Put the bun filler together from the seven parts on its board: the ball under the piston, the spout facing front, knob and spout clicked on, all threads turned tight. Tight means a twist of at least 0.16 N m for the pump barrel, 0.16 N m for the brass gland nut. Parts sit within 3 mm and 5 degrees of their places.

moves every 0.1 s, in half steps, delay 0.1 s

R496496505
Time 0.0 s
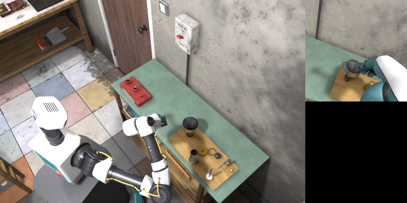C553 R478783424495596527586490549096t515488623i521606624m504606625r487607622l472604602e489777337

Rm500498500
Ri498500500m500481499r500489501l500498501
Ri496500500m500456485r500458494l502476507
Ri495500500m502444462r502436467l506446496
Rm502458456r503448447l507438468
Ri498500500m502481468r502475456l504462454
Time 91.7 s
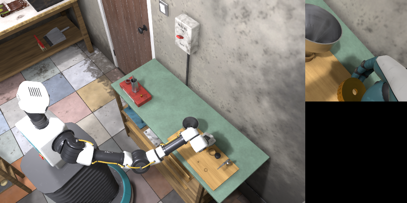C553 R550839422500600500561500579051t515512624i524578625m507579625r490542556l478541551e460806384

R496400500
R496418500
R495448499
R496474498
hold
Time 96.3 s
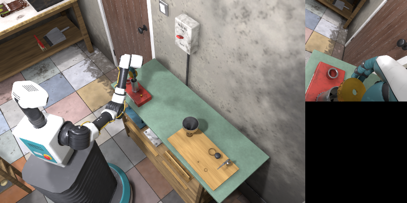C553 R443813543500600500462500592051t515512625i524578625m507578625r490543556l478542551e420809466

R499496498
hold
hold
hold
R496510500
R494528501501502502500
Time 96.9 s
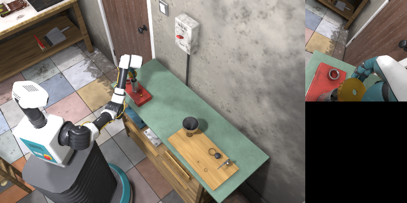C553 R442813543500600500461500592051t515512625i524578625m507578625r490543556l478542551e420809466

R494540501
R496538500500500500500
R496538498t502516498
R498540497
R499532498
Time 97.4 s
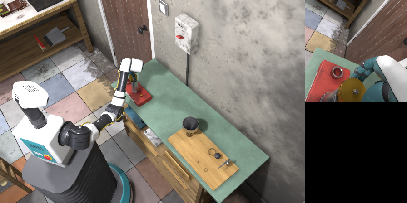C553 R441824543500600500461500592051t515512625i524578625m507578625r490543556l478542551e418815463

R499520498
hold
R496502498
hold
hold
R497498499500530500500
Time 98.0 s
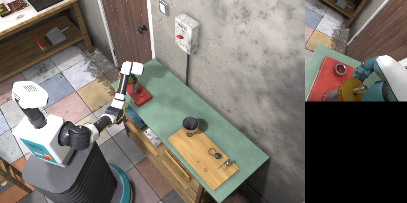C553 R442828543500600500461500592051t516512625i524577625m507578625r490543556l478542551e418816462

R498498501500560500500t500516498m500493499
R498500501500584500500
R498500501500594500500
R500500500500598500500
R500500500500596500500
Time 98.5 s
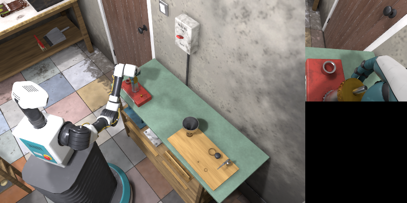C553 R442828543499600500512500599051t515511624i524577625m507578625r490543556l478542551e408821461

R500500500500590500500
R500498500499580498500
R499498498499550498500
hold
hold
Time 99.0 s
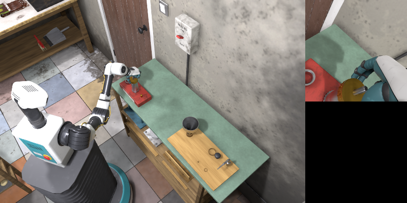C553 R442828543499600501572500569051t514511624i524577625m507578625r490543556l478542551e395820464

hold
R497496499
Rt503517499
hold
hold
Rt502510499i499496499m500496499
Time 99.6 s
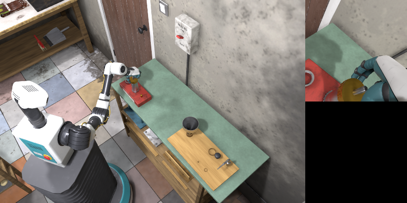C553 R442828543499600501573500568051t515511625i524577625m507578625r490543556l478542551e395820465

Rt500502500i500499500m500499500
Rt499498500i500502500m500502500
Rt500496500i500504500m500504500
Rt500493500i500510500m500510500r500499501l500499501
Rt500489500i500513500m500512500r500499502l500500503
Rt500495500i500510500r500498506l500499504
Rr500499504l501497504
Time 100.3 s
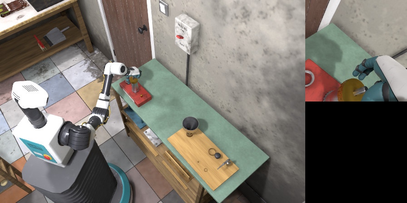C553 R442828544499600501573500568073t514501625i524589626m507589626r490542557l478541553e395820465

R498496497500502500500t501502500r500497504l501498505
R499498498500508500500r500498503l501500503
R499498498499512498500r500499503l500501503
R497498499499514498500l500500502
R496496498499510498500
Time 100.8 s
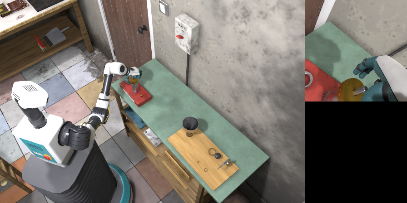C553 R443829543500600500577500564075t515502625i524591625m507592625r490539564l478540558e395820465

R496496498502506499500r500501501
Rr500501501l501500500
Rr500501501
Rr500500501
Rr500500501
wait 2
R499498498
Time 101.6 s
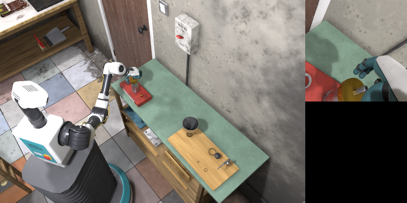C553 R442829543500600501579499561075t515502625i524591625m507592625r490540566l479539559e394820465

hold
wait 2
R505496527497500499500
R513496553
R521496558
R527498545t500506500
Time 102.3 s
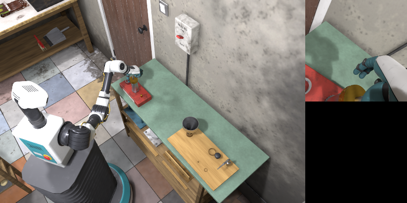C553 R444829548500600499579500561079t515497624i524591625m507592625r490540566l479539559e396815468

R538496528t497510501
R545496513t494512501
R548496494t490510501
R545498478t488507500
R535500460t486501499
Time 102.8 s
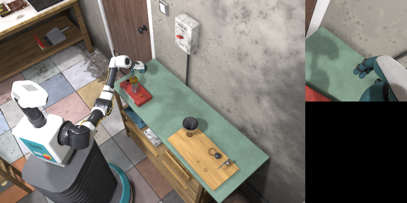C553 R452829556500600500580500560070t525506625i524591625m507592625r490540566l479539559e403808472

R515500451t486495499
R494500452t491491499
R477498458t495488499
R464498471t500488499
R455500483t504489500
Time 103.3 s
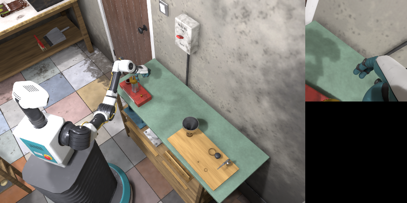C553 R455829545500600500579500561069t506508624i524591625m507592625r490540566l479539559e403817466

R451500499t507491500
R454500516t510495501
R465498531t513499501
R478498541t514503502
R500498547t513507502
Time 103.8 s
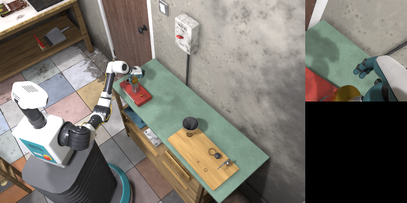C553 R446829546500600499579500561084t507493623i524591625m507592625r490540566l479539559e397817467

R519498542t507510501
R534498529t502512501
R541498513t497512501
R544496495t495510501
R540496478
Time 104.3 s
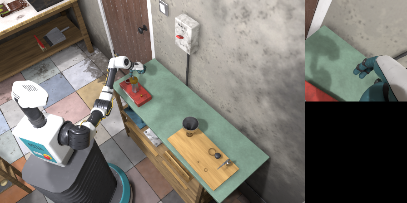C553 R450830556500600499579501561075t526502624i524591625m507592625r490540566l479539559e402809472

R531498463t491501500
R516498453t489495500
R496500451t487491499
R476502456t488486499
R460500468t493483499
